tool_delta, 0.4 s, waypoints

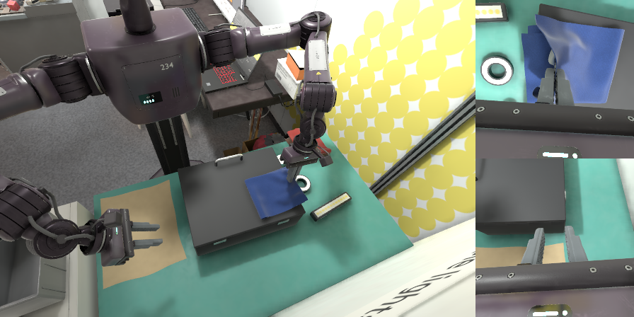R -173 595 178, 66 71 25, 36 0 -93, 28. L 215 653 391, -8 96 -25, -92 -17 -35, 3. Base. Camera 848, 5 82 58, 100 -6 0

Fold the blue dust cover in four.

R500500500 L501497499533500506497 B500500500
